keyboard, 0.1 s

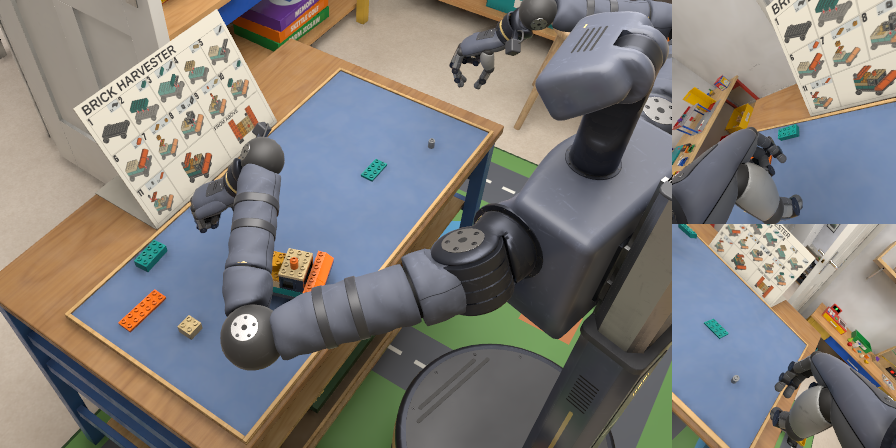R 296 948 1225, 0 100 0, -91 0 41, 19, tips 15 30 124, 24 64 125, 6 64 125, -10 40 66, -21 39 60. L -225 991 846, 1 100 0, 100 -1 -8, 30, tips 15 -15 125, 15 -78 126, 6 -43 75, -10 -41 66, -21 -40 59. Base. Camera 1859, 0 76 65, 100 0 0

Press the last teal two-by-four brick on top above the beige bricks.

R> x1 L> a23 f1 w1 q10 x4 thumb 0 3 1 index 0 -5 1
